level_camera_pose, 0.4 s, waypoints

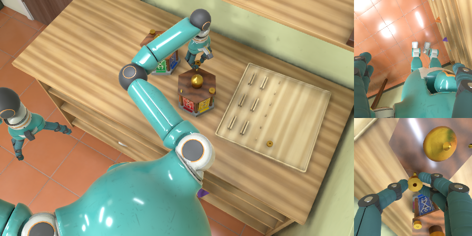R 51 1076 792, 0 100 0, -85 0 -53, 14, tips 0 -15 145, 12 17 146, -12 16 146. L -421 881 372, 0 100 0, 88 0 47, 126, tips 0 75 145, 12 -74 147, -12 -74 147. Base. Camera 1257, -3 89 45, 100 3 0
R513769448500600500415500447014t500500500i500500500m500500500 L395720343500600500588500547126t500500500i500500500m500500500 B500500500

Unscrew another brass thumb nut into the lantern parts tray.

R523762438500600500415500448000t500513495i500490496m500491497
